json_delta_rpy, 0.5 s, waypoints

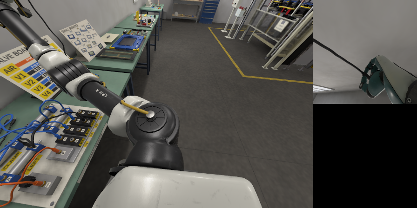R 605 -665 632, 5 -95 32, 97 12 21, 1, tips 18 34 106, 19 56 107, 7 45 63, -10 43 56, -22 42 51. Base. Head -85 49. Camera 20 -83 577, 3 -65 -76, -100 -9 4

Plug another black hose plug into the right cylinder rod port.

{"arm": {"position": {"x": -28.2, "y": -51.8, "z": 59.1}, "rotation": {"roll": 5.0, "pitch": -0.4, "yaw": 3.9}, "grip": 0.00, "thumb": {"thumb_x": 2.0, "thumb_y": 19.8, "thumb_z": -9.8}, "index": {"index_x": 4.8, "index_y": -19.8, "index_z": -16.5}, "middle": {"middle_x": 0.0, "middle_y": -0.2, "middle_z": -0.3}, "ring": {"ring_x": -0.3, "ring_y": -0.1, "ring_z": -0.2}, "little": {"little_x": 0.7, "little_y": -0.8, "little_z": 0.3}}}
